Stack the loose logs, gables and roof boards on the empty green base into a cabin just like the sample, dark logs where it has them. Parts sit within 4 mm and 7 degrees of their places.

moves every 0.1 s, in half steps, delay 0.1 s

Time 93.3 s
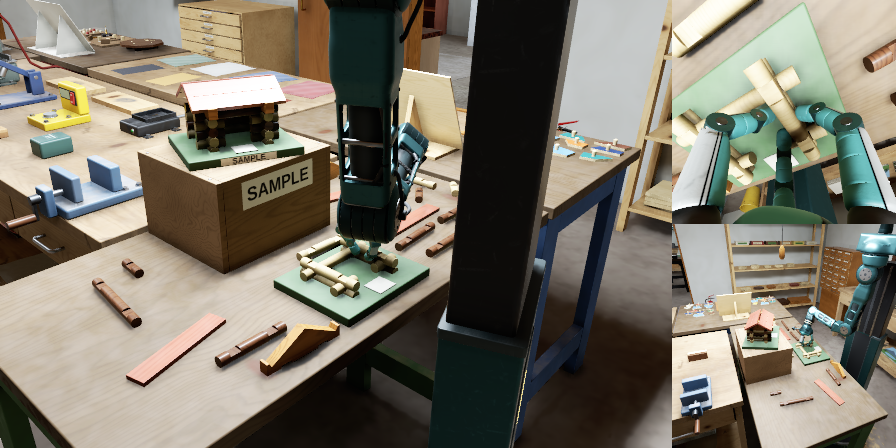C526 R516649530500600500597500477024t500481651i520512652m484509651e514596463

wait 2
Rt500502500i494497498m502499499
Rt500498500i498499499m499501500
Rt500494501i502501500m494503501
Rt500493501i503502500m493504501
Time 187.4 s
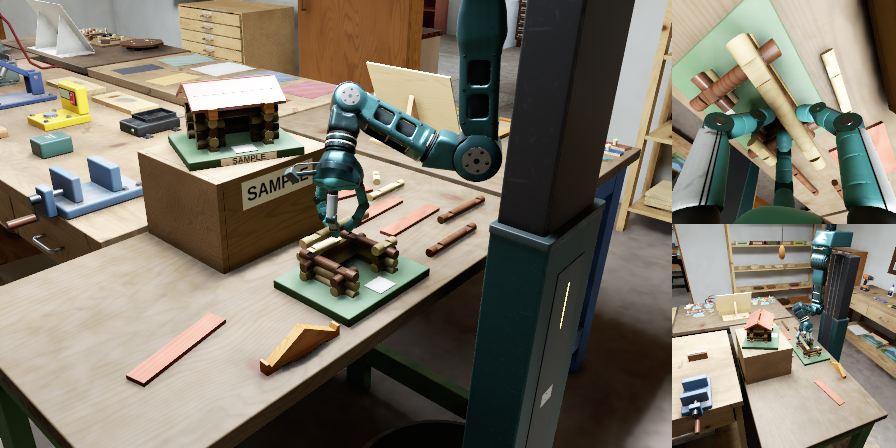C526 R502635527500600501524499597025t500480651i520512652m483510651e568597530

hold
hold
hold
R502510501
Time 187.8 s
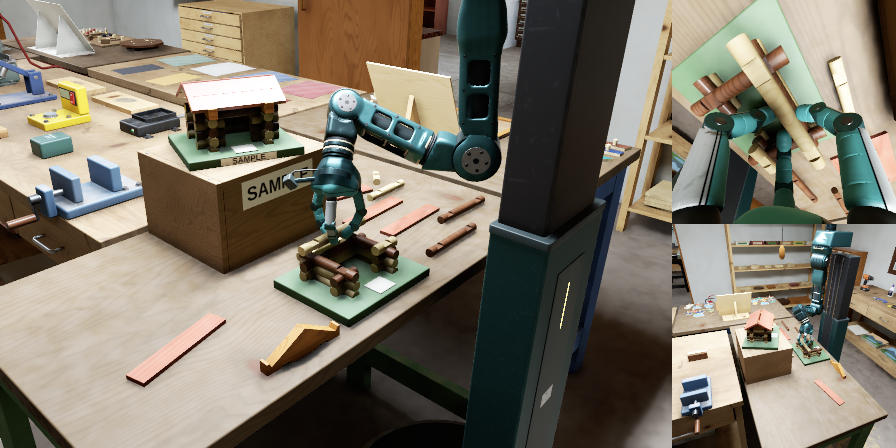C526 R501637525500600500522500597025t500480651i520512652m483510651e567597530

R502518501500502500500
R502516501
R502510501
R500506500
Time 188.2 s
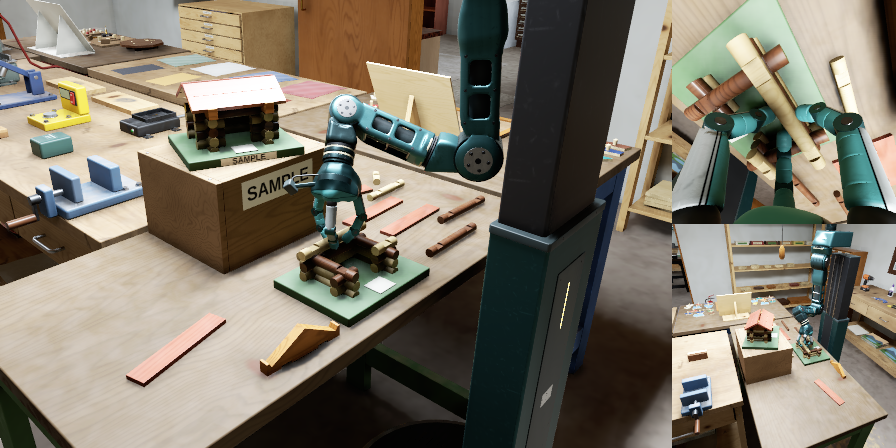C526 R501640526500600500523500597025t500480651i520512652m483510651e568597529

R500504500
hold
R503502500
R502502501
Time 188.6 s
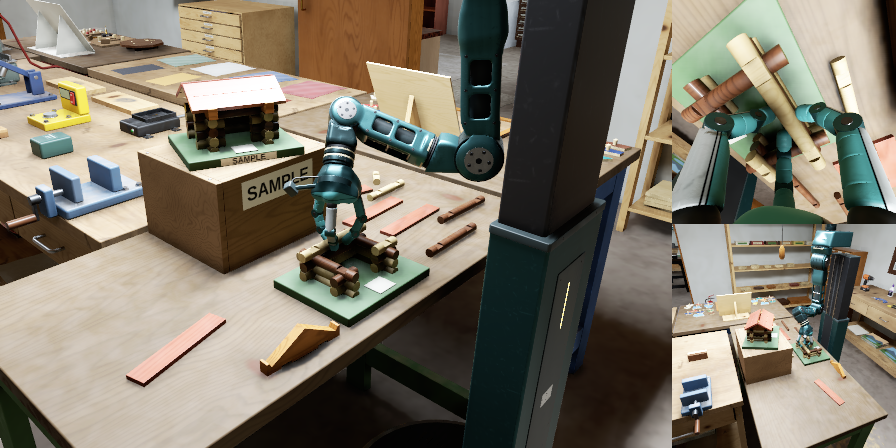C526 R501641526500600500523500597025t500480651i520512652m483510651e569597529

R497500503
R496500502
R497500497
R498500496
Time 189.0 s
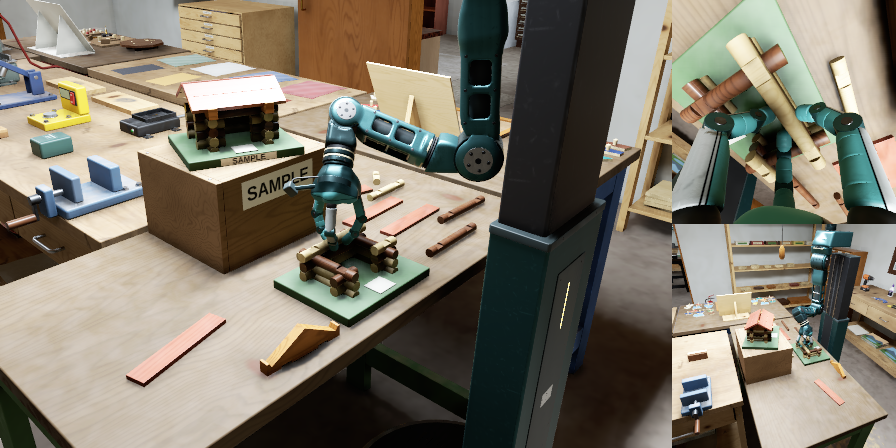C526 R501641526500600499523500597025t500480651i520512652m483510651e568597529

R501500496
R503504500
hold
R502504501
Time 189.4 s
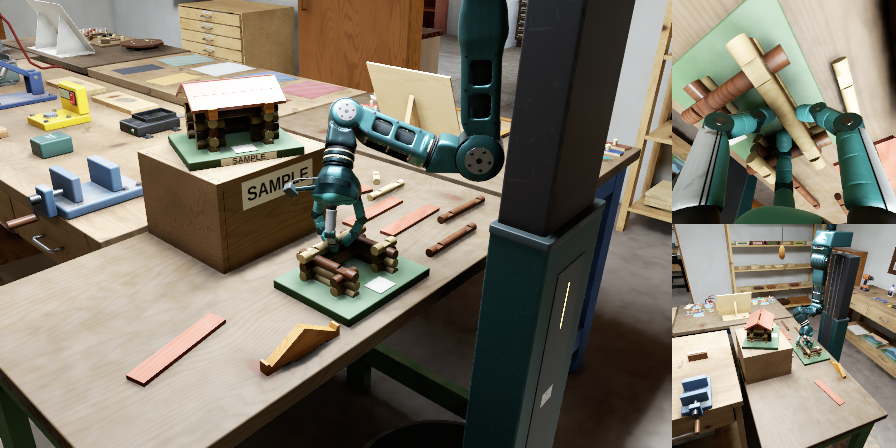C526 R501642526500600500523500597025t500480651i520512652m483510651e569597529

hold
hold
hold
R500494500
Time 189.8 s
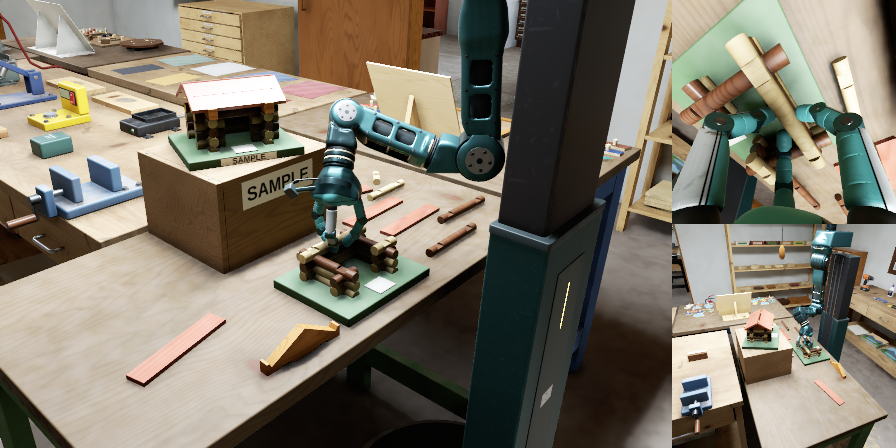C526 R502642526500600500523500597025t500480651i520512652m484510651e569597529

R500490500
R500486500
R500486500
hold
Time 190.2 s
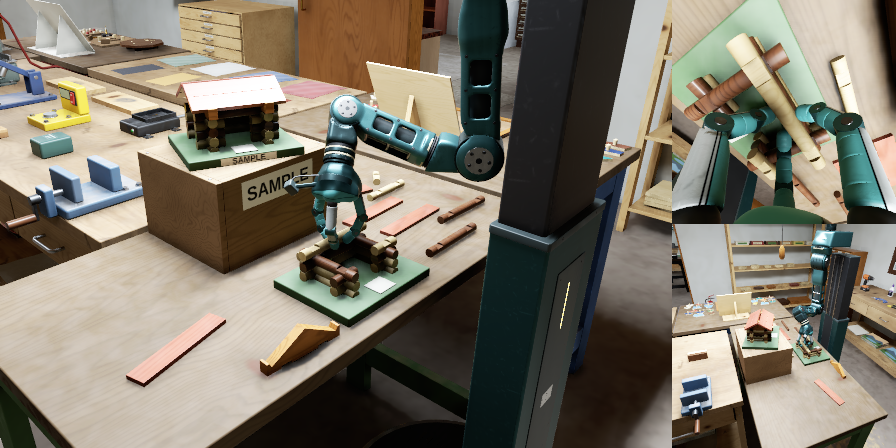C526 R502640526500600500523500597025t500480651i520512652m484510651e569597529

R500498500
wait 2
R499502502
R499504502
R499506502502500501500
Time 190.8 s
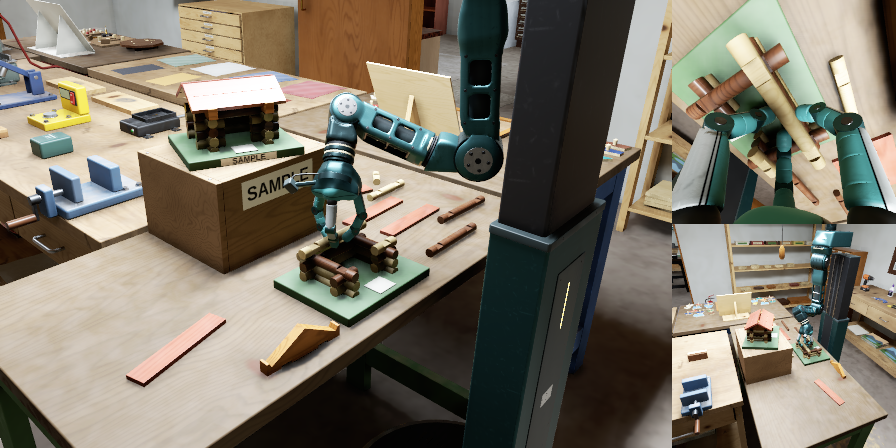C526 R501640526500600499523500597025t500480651i520512652m484510651e568597529

R500508500
R501506498
R500504500
R500502497
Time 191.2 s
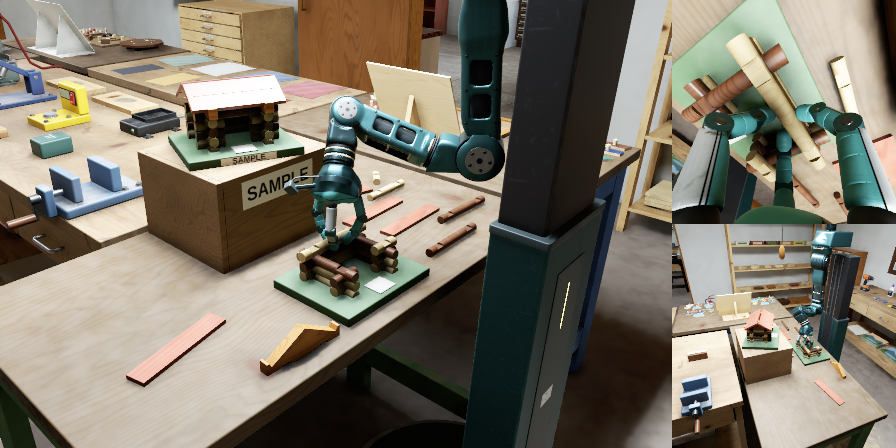C526 R501641526500600500523500597025t500480651i520512652m484510651e569597529

R498500496
R497500497
R496500502
R500500506
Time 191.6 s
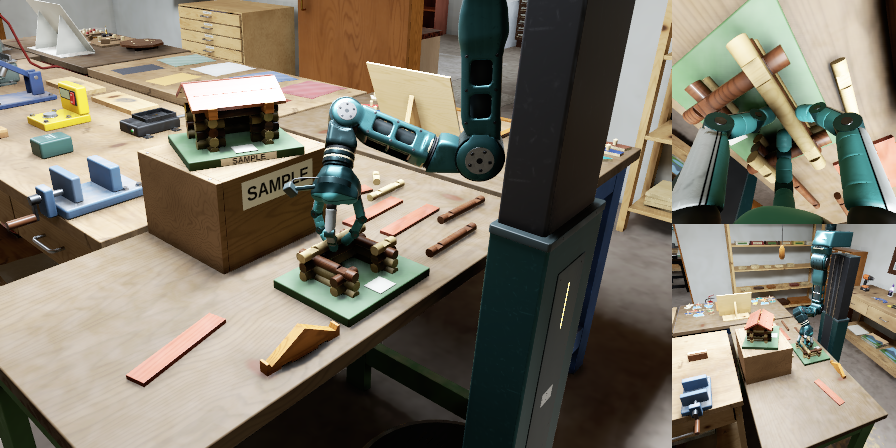C526 R501641525500600500523500597025t500480651i520512652m484510651e569597530

R505500507
R506502502
R504502498
R501504498
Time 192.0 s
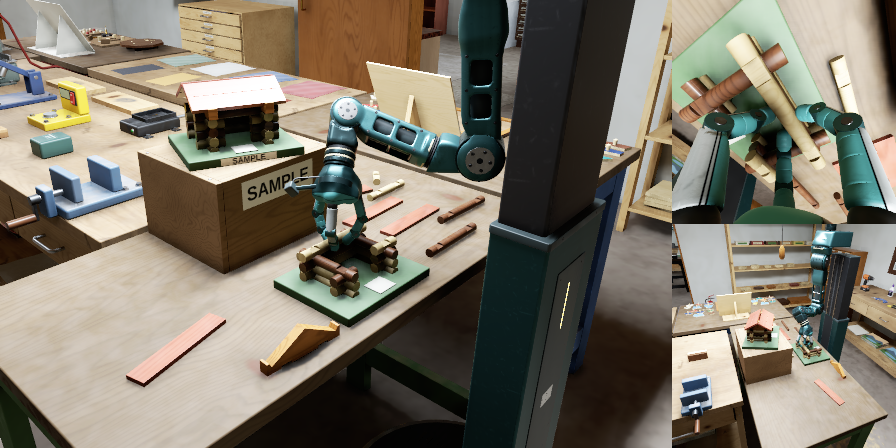C526 R502641526500600500523500597025t500480651i520512652m484510651e569597529

R497504497
hold
hold
hold
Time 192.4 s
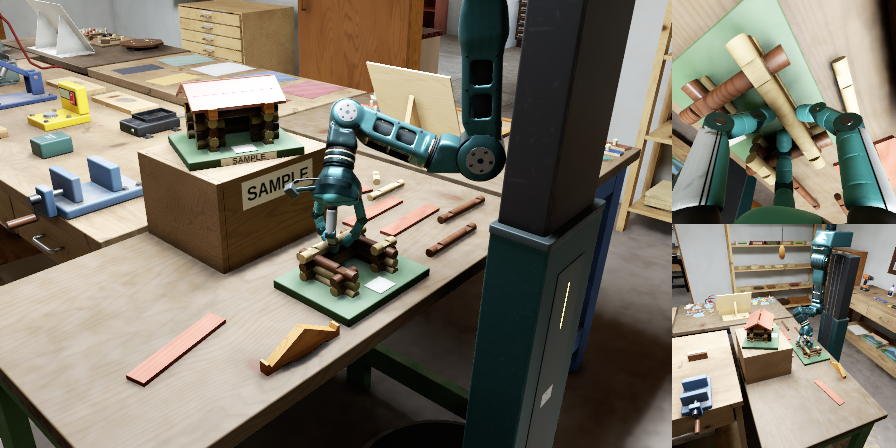C526 R502642526500600500523500597025t500480651i520512652m483510651e569597529

R500496500
R500490500
R500486500
R500486500
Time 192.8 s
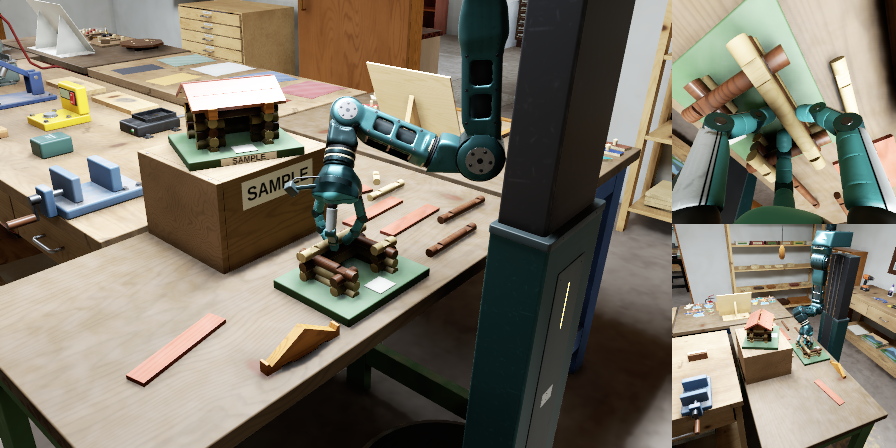C526 R501641526499600500523500597025t500480651i520512652m484510651e569597529

R500492500498498499500
hold
R500500500500500500500
hold
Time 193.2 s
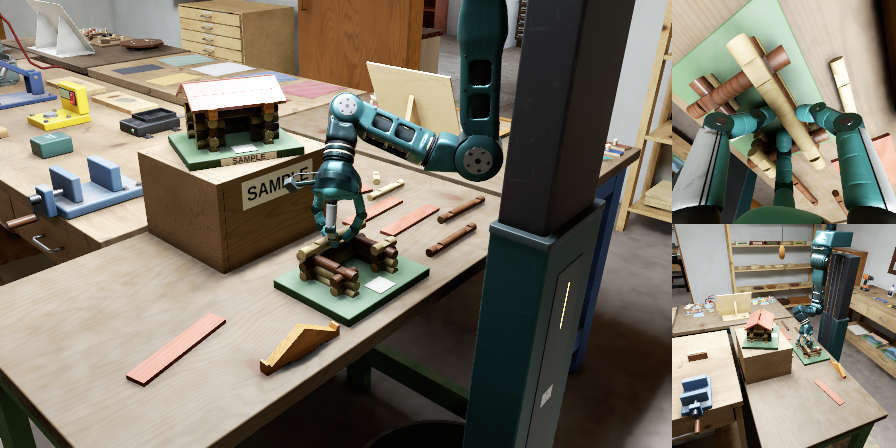C526 R501639526500600500522500597025t500480651i520512652m484510651e568597530

hold
R502502501
R500504503500502500500
R500506503
R499508502
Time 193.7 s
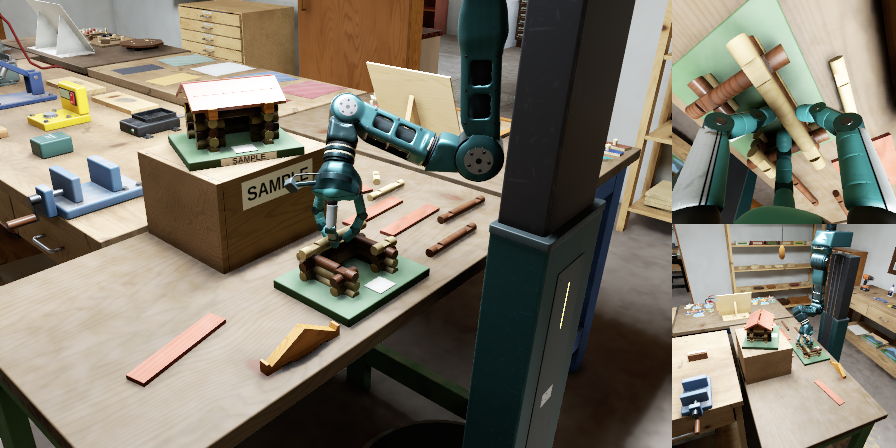C526 R502640526500600500523500597025t500480651i520512652m484510651e569597529

R500508500
hold
R500502497
R498500496
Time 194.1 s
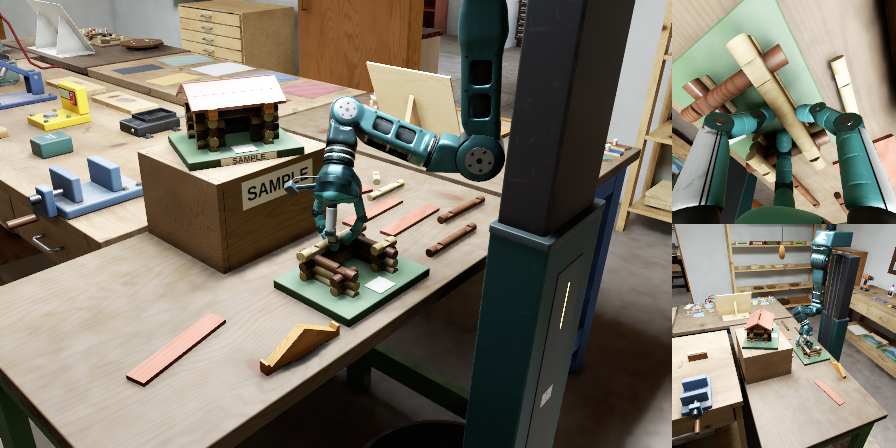C526 R502641526500600500524500597025t500480651i520512652m484510651e569597529

R496500499
R496500502
R500500506
R505500507
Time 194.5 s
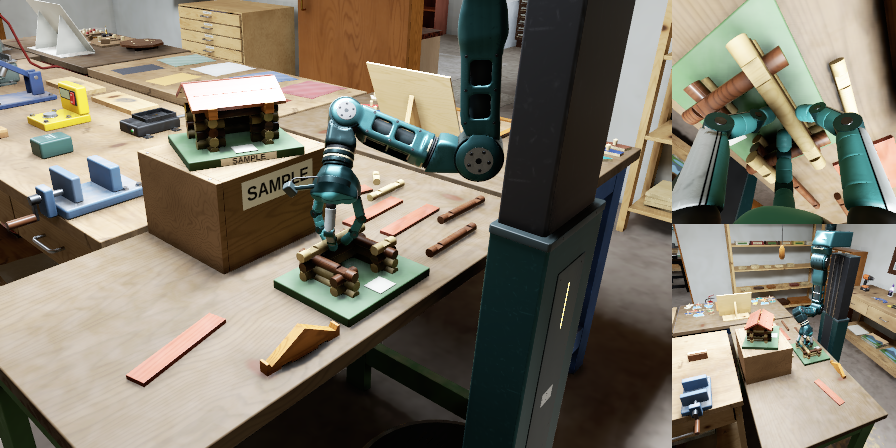C526 R501641526500600500523500597025t500480651i520512652m484510651e568597529

R507500504
R506502500
R501504496
R498504496
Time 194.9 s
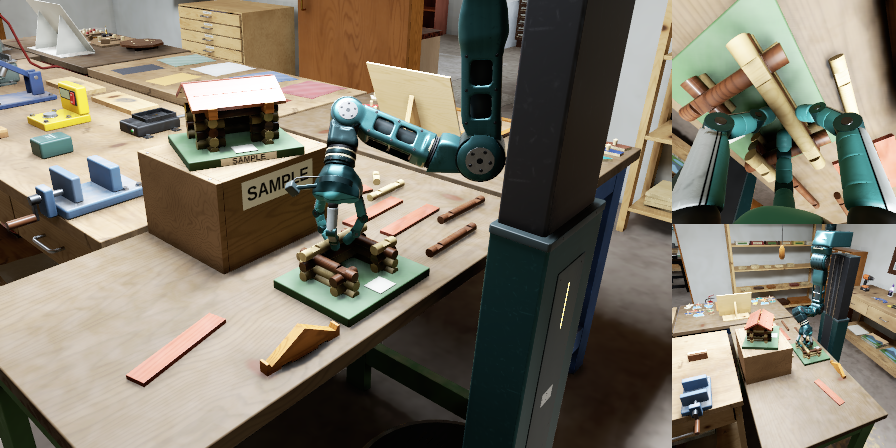C526 R502641526500600500523500597025t500480651i520512652m484510651e569597529

R498502496
R498502499
hold
R500500500
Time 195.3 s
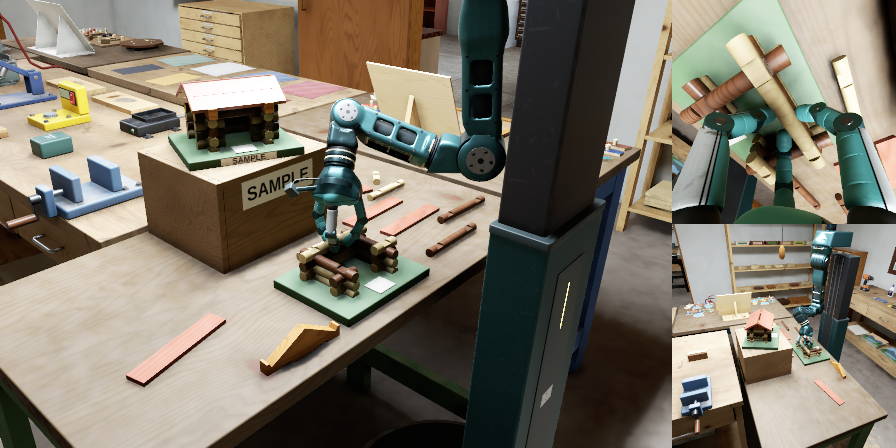C526 R502642526500600500523500597025t500480651i520512652m484510651e569597529

Rm502499500
Rt500499500i496498498m500500501
Rt500496501i500500499m496502501
Rt500494501i503502500m494503501
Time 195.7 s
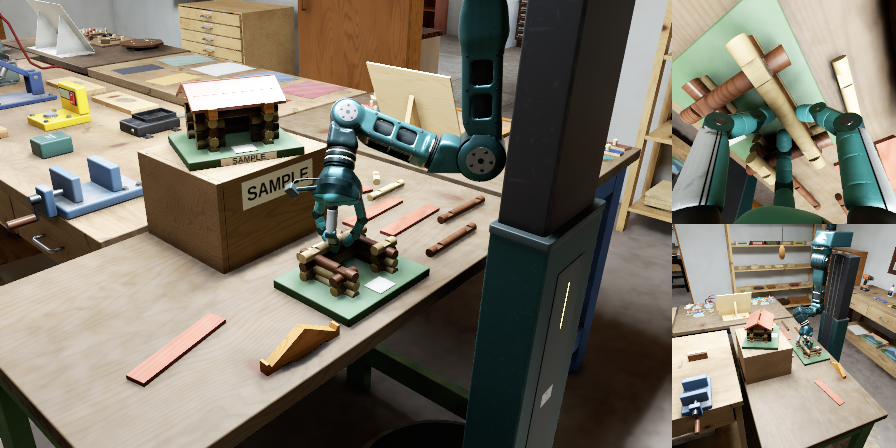C526 R502642526500600500523500597025t500480651i520512652m483510651e570597529

Rt500494501m494504501
hold
Rt500497500i502501500m497502500
R500496500t500497500i503502500m497502500
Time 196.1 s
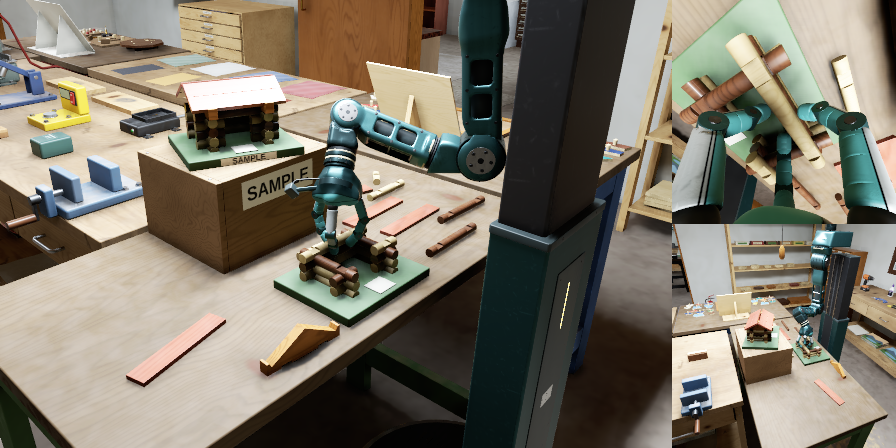C526 R502642526500600500523500597036t500473652i523513652m477513652e570597529

R501490498
R501480498500500503500
R502472501500500506500
R504456511499504510500
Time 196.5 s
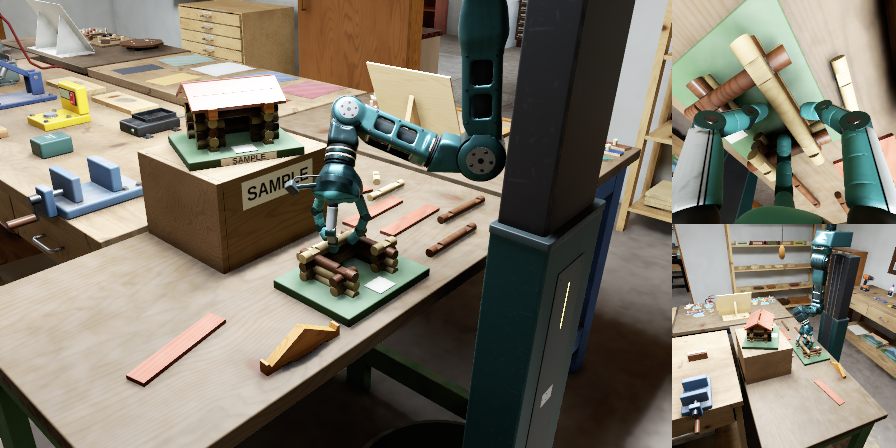C526 R502640526499600500523500597043t500471652i526515652m474515652e570596529

R507442525497510513500t500502500i498499500m502499500
R513444546497520516500t500503499i497498499m503498499
R517454563497528516500t500504499i495497498m506497498
R519468572498532514500t500501500i499500500m501500500
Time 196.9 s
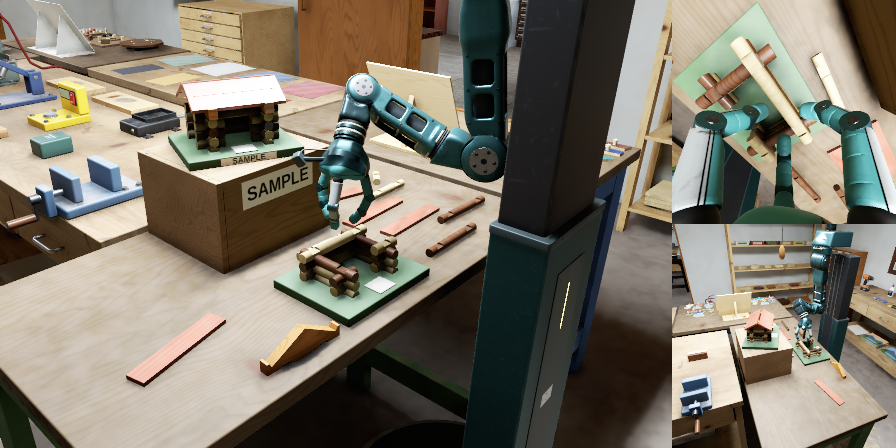C526 R503629531489599499531505595040t500472652i524514652m476514652e572596526

R518478577501534514500t500503499i497498499m504498499
R519486582502538513500t500499501i501501501m498501501
R521490589501540511500i501501501
R523494605502546510500
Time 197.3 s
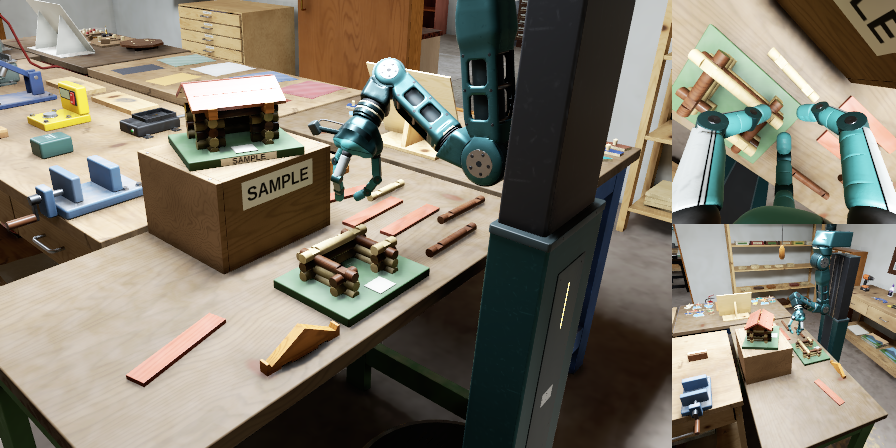C526 R507623548478597502553511584033t500475651i522513651m479512651e571595518

R526496617503552505500
R527500624500556503500
R528500627499556502500
R528500630494558498500
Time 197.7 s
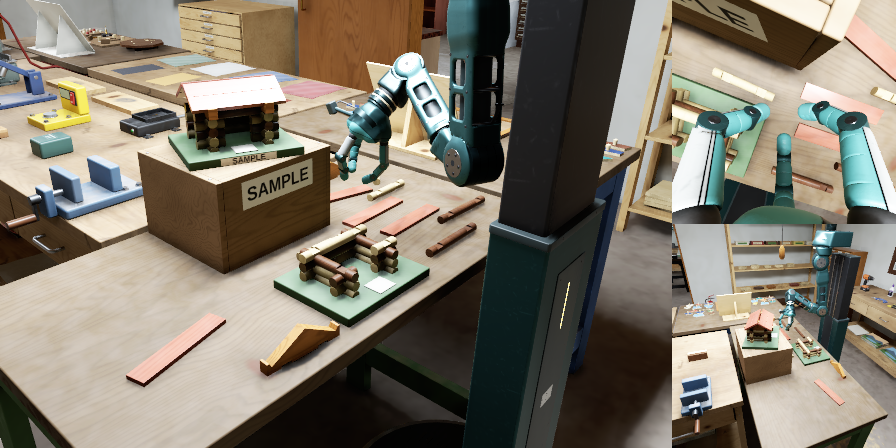C526 R512622572474596510579515559037t500473653i523513652m477513652e563596520

R528500630491558495500
R528502633487558494500
R528502633482558493500
R527504631477558490500
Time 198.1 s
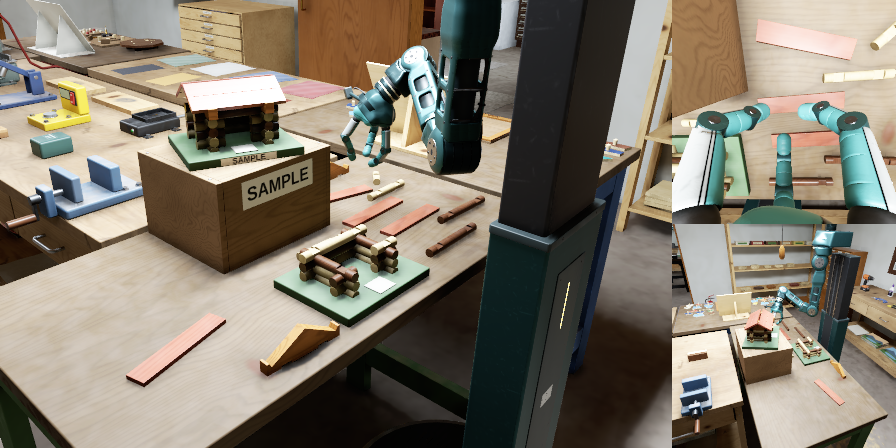C526 R519622600482598512597516520038t500473653i523513652m477513652e557597538

R526510629475558489500
R524520622475554489500
R522530609475548489500
R518540592478540489500
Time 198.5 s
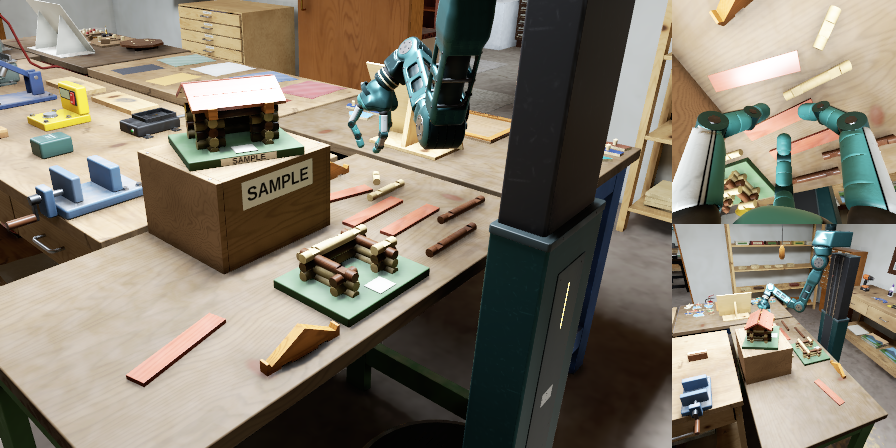C526 R525625627491600499597508476038t500473653i523513652m477514652e554592562

R514550576479534490500
R511558554482524490500
R506562539484516491500
R502556523487510494500
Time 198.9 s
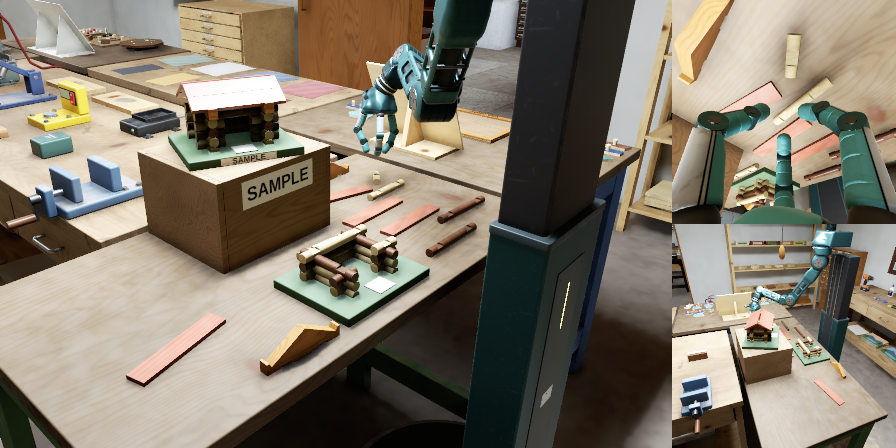C526 R529635643497598483588495453038t500473653i523513652m477514652e553583579

R501546511493506496500
R500532506497502497500
R499520502497500497500
R500508500
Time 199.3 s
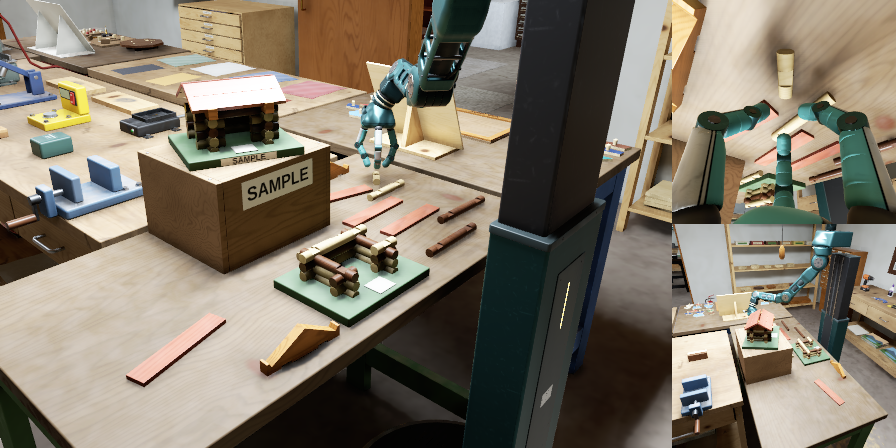C526 R529645646499597475585488449038t500473653i523513652m477514652e552577586

hold
R500500500
hold
R500504500
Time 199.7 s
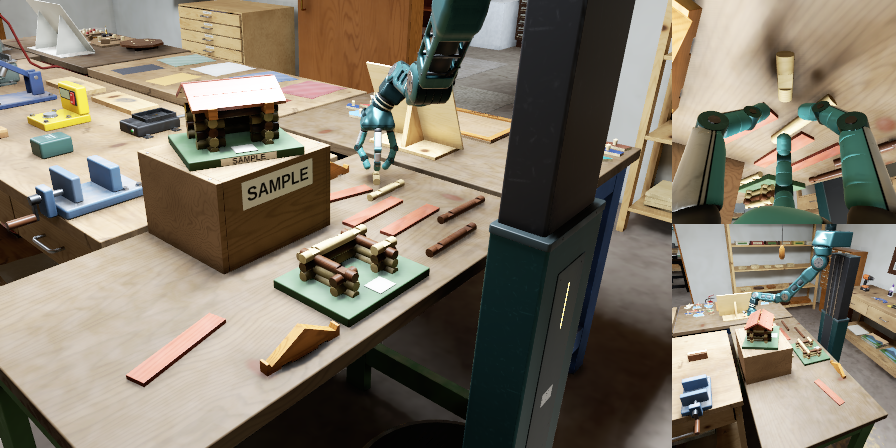C526 R529646646500597474585487449038t500473653i523513652m477514652e552577587

R500520500
R503534500500498500500
R502540501
R500536500
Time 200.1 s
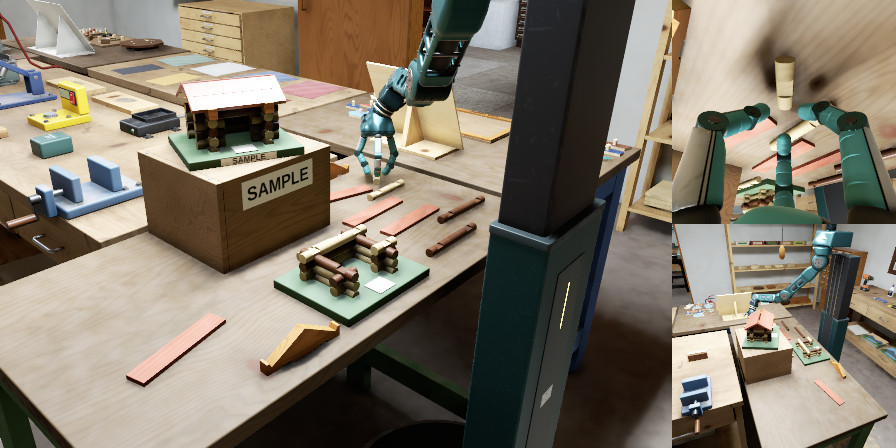C526 R529651646500597474586487450038t500473653i523513652m477514652e552576588

R500526500
R500514500t500503500i498499500m502499500
R500506500t500509500i493496500m507496500
Rt500512500i490494500m510494500
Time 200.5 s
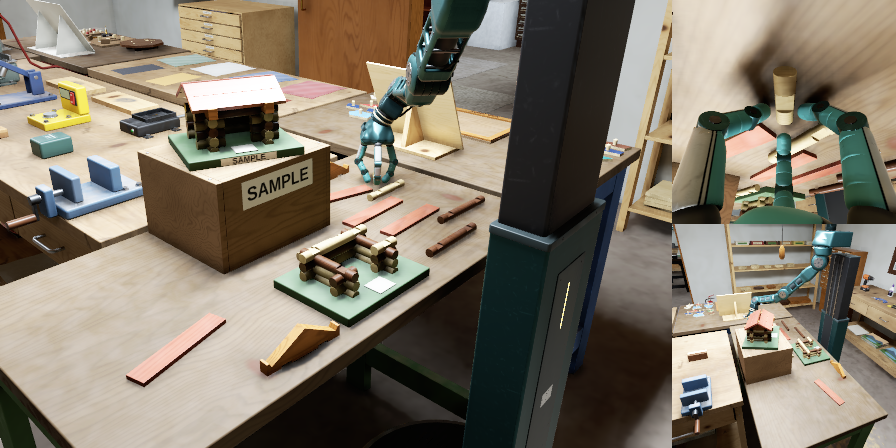C526 R529656646500597474586487450035t500475653i523513652m477513652e552573591

Rt500503500i498499500m502499500
Rt500504498i495497498m505497498
Ri495497497
Rt500505498i494496497m505497498
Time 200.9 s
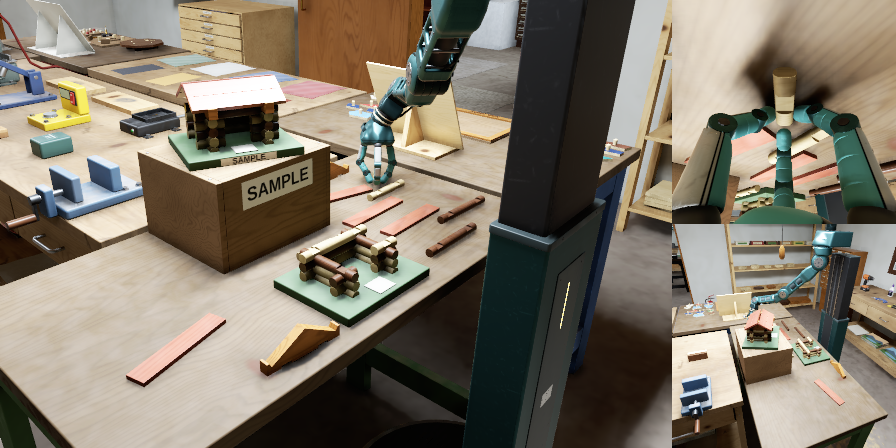C526 R529656646500597474586487450021t500481652i518510652m484509651e551573591

hold
hold
R500494500
R500488500502500501500
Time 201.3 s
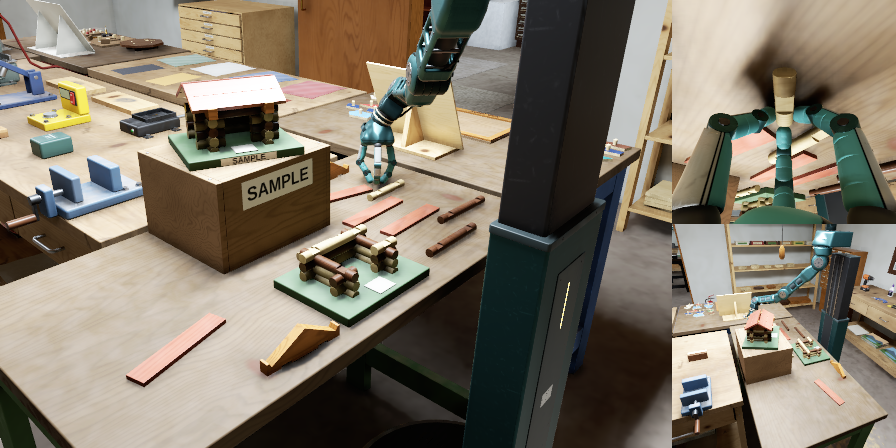C526 R529656646500597474586487450018t500482652i517510652m488507650e551573591

R498480499
R500468497503500500500
R501452493504498501500
R502442483506496502500
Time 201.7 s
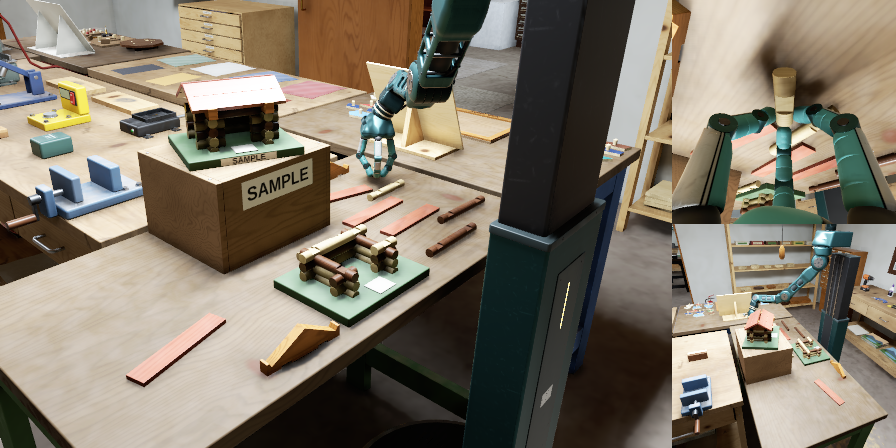C526 R529650646499597476586488450018t500482652i517510652m488507650e552576588

R502438470507492501500
R503438457507488501500
R504444440509482502500
R504452425509476502500
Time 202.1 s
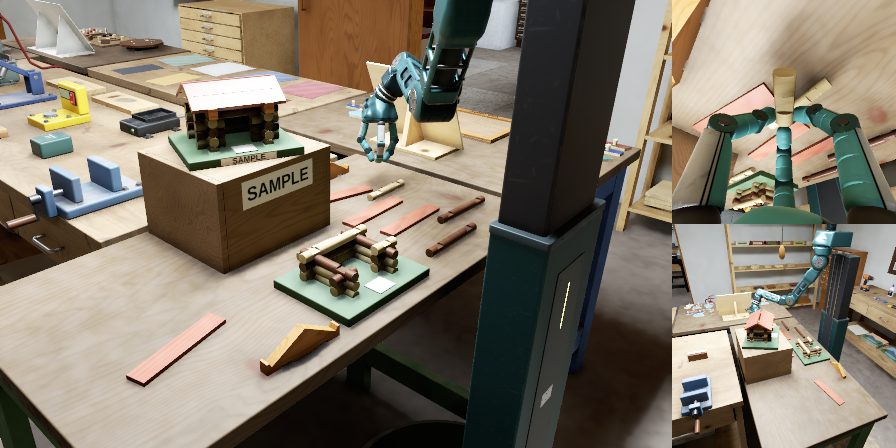C526 R530637639499599483589493456018t500482652i517510652m488507650e553584577

R505462406509472502500
R505468390510468501500
R502480375510462501500
R498488368510458501500
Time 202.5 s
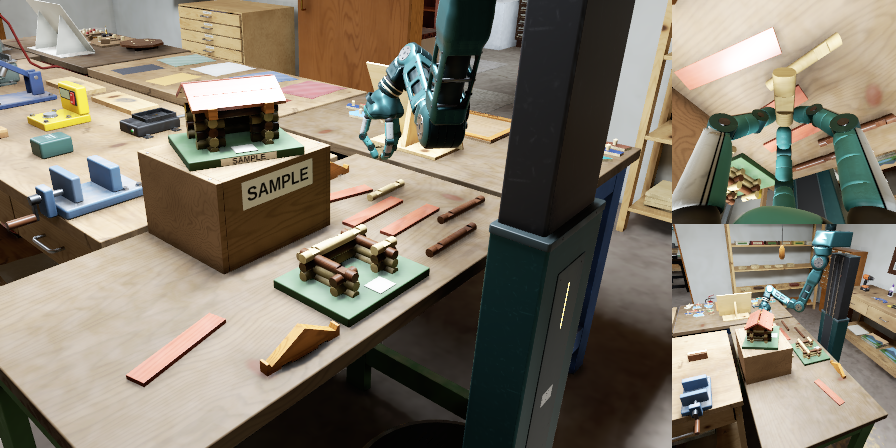C526 R531629614501600493598497479018t500482652i517510652m488507650e555594554

R492496366508456499500
R486500366504456498500
R478502367501456498500
R471502369500456500500
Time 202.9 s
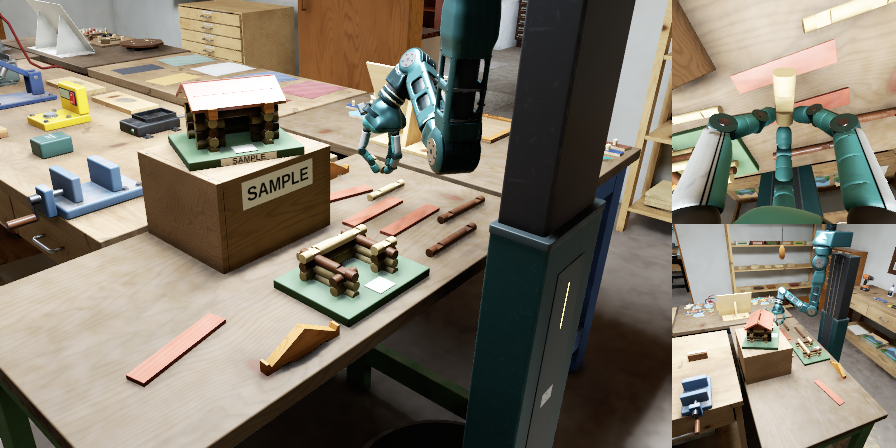C526 R529628589503600499600497507018t500482652i517510652m488507650e558597535

R463502375497458500500
R456502380494458498500
R454502391493460496500
R452502406491464498500
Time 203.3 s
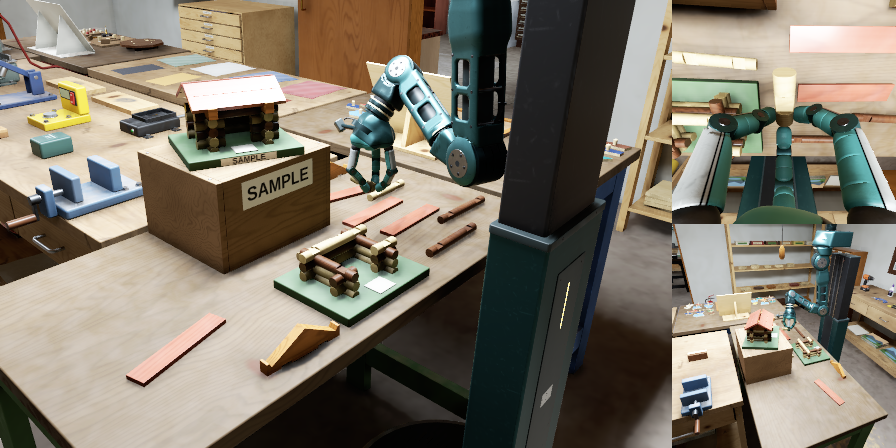C526 R521628563505600500592495538018t500482652i517510652m488507650e565596519

R451502416490468496500
R449502419491470495500
R445502420492470493500
R440504416494470492500
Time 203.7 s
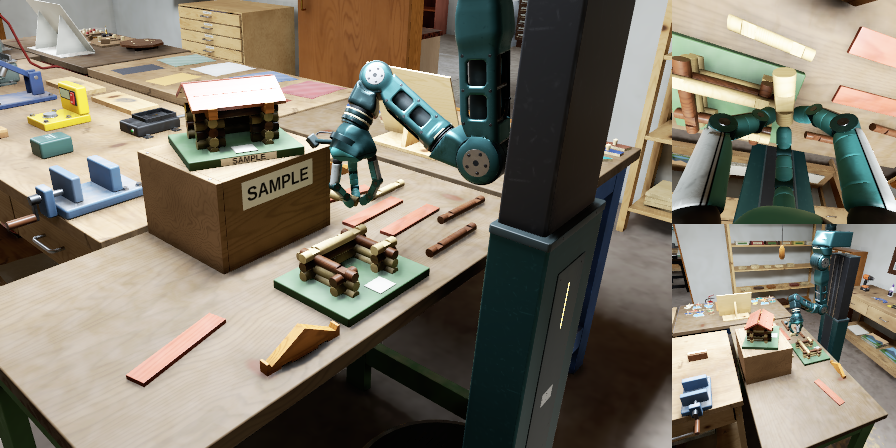C526 R511628544510599497581494559018t500482652i517510652m488507650e570596523

R433506413495468488500
R427506410493464486500
R430508416495468488500
R441512428496474489500
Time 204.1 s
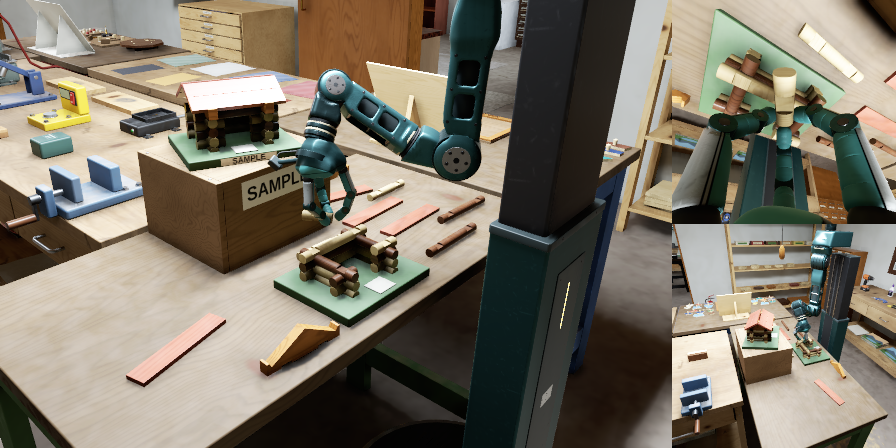C526 R497629526520598498563489577018t500482652i517510652m488507650e558597532

R459514449497482492500
R475514471497488497500
R488508487
hold
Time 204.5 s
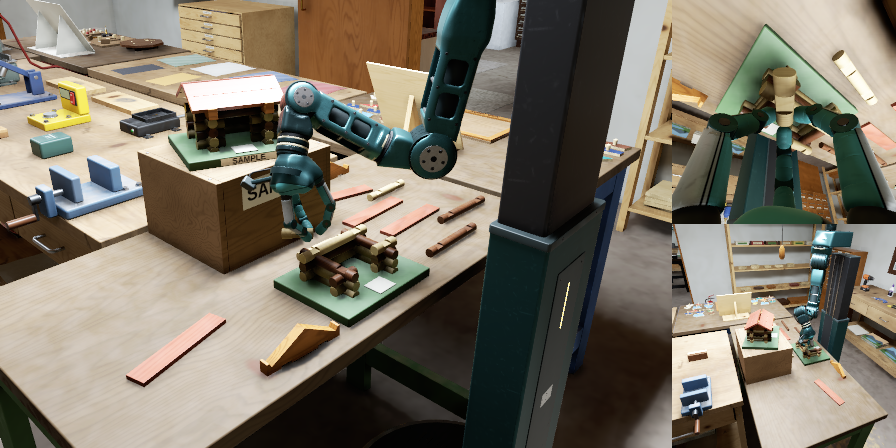C526 R489632517526597500552486584018t500482652i517510652m488507650e546596532

R500500500
hold
B499500500
R498500499 B490500500
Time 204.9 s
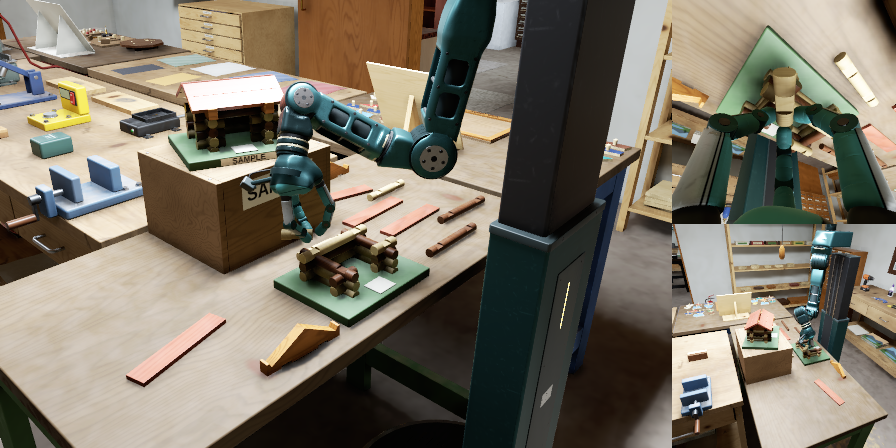C526 R489632517525597499553487584018t500482652i517510652m488507650e546596532

B475500500
R504498495500500500500 B462500500
B458500500
B463500500
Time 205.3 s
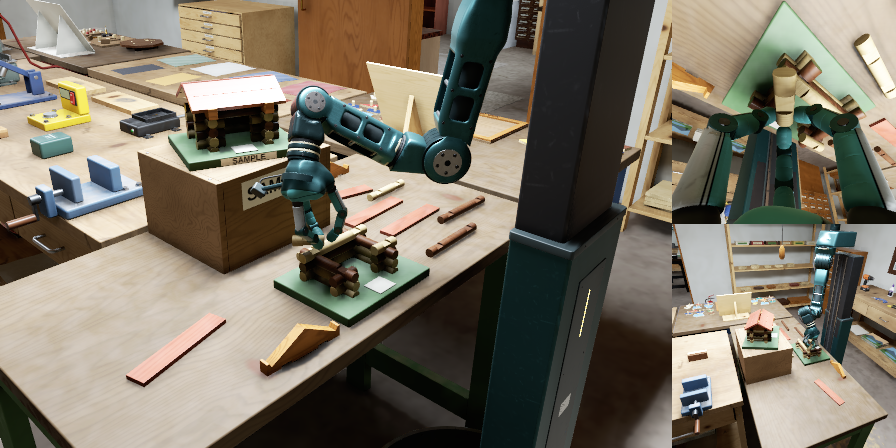C526 R497632509526597499553487584018t500482652i517510652m488507650e553596525

B476500500
hold
hold
hold
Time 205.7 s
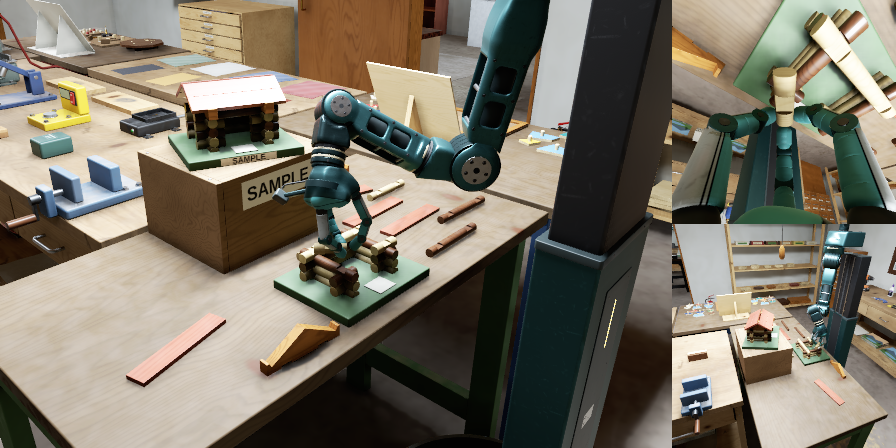C526 R505631502525597500553487584018t500482652i517510652m488507650e561596518

hold
hold
hold
hold
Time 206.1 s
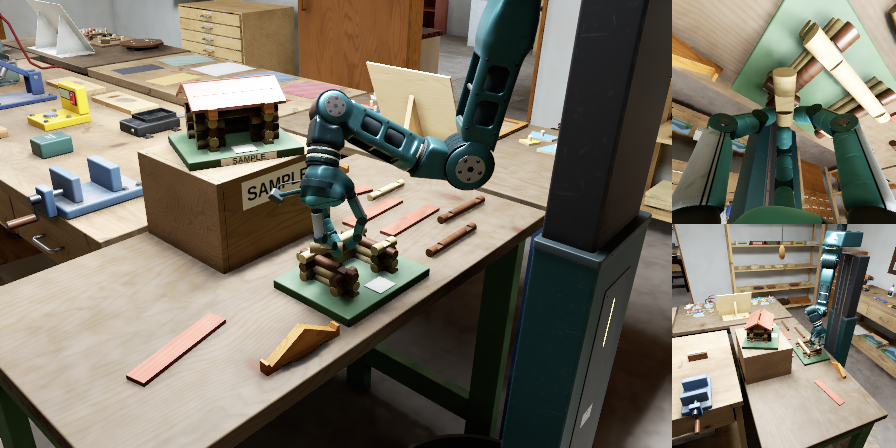C526 R504632503525597499553487584018t500482652i517510652m488507650e560596518

hold
R496502505
hold
R501498498499498502500
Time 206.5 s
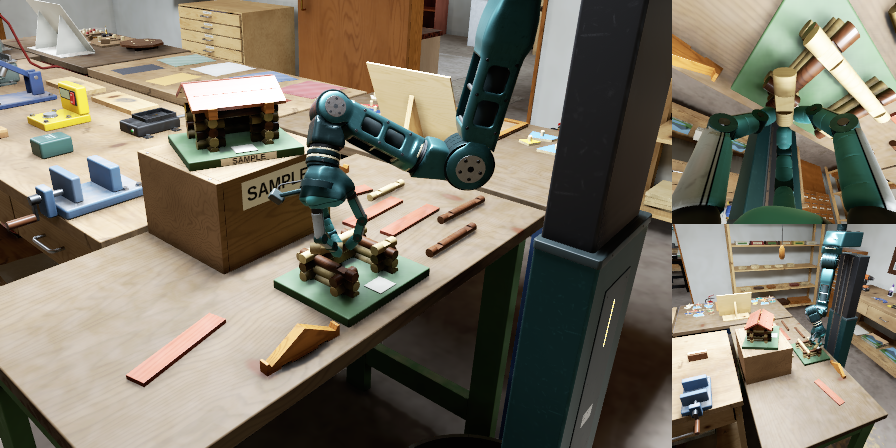C526 R504632503525597499553487584018t500482652i517510652m488507650e561596518

R501498496496492507500
R498500496494482513500
R494500498490472521500
R493500499487460531500
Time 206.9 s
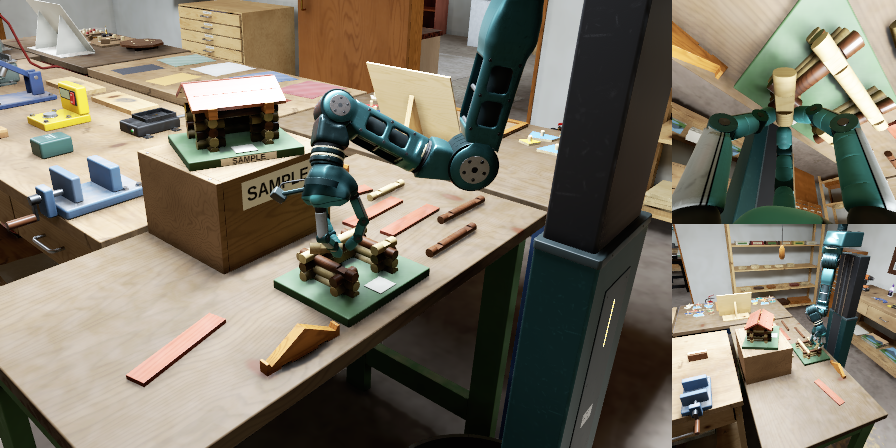C526 R503632502519598498545494589018t500482652i517510652m488507650e562597518

R491500498486448541500
R491500495488440548500
R491500495492436552500
R491502495500434552500
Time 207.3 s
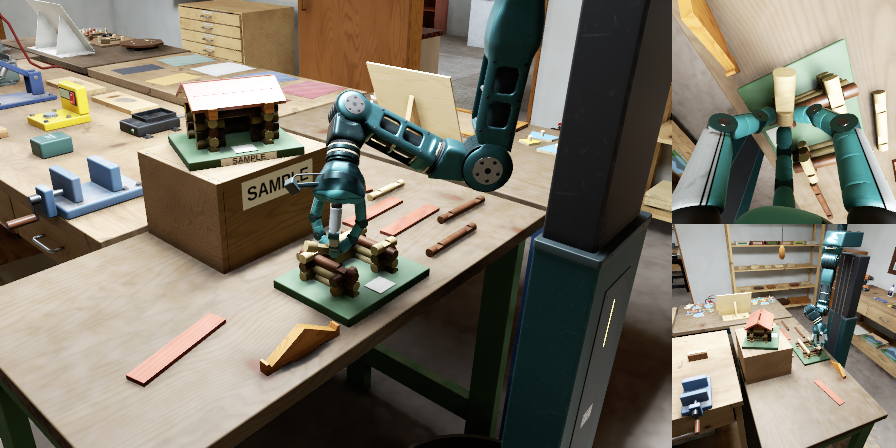C526 R501632501489599490505511599018t500482652i517510652m488507650e569597519

R490502494507432553500
R488502495511432552500
R488502495516434551500
R491502495522436551500
